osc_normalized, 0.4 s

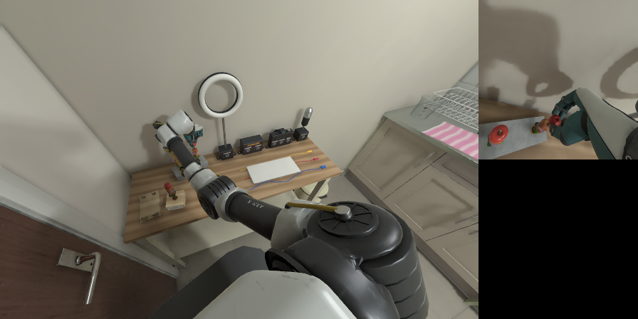R 670 -211 170, 2 0 -100, 81 -58 1, 16, tips 15 31 124, 23 62 126, 6 61 124, -10 43 56, -22 42 51. Base. Head -36 47. Camera 55 -48 697, 55 -40 -74, -59 -81 0

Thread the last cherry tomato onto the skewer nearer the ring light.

[-0.005, 0.001, -0.139, 0.000, 0.000, 0.000, 0.97, 0.000, 0.000, 0.000, 0.000, 0.000, 0.000, 0.000, 0.000, 0.000, 0.000, 0.000, 0.000, 0.000, 0.000, 0.000, 0.000, 0.000, 0.000, 0.000, 0.000]
